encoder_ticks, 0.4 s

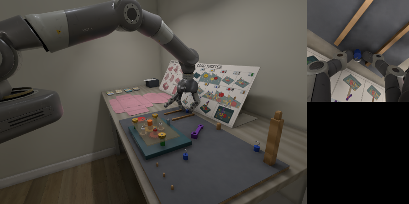R joints 24 69 8 54 -25 68 -128, 741 -245 39, 0 4 -100, -3 100 4, 19, tips 0 -22 176, 30 121 160, 0 20 178, -30 120 161. Torso joints 804. Base. Camera -63 -547 374, 79 52 -32, 53 -85 -8
2326,2830,2141,2667,1763,2821,588,19,0,-22,176,30,121,160,0,20,178,-30,120,161,804,0,0,2048

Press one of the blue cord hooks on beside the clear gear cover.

2326,2830,2141,2670,1764,2815,590,0,0,-17,175,30,124,158,0,13,176,-30,123,158,804,0,0,2048
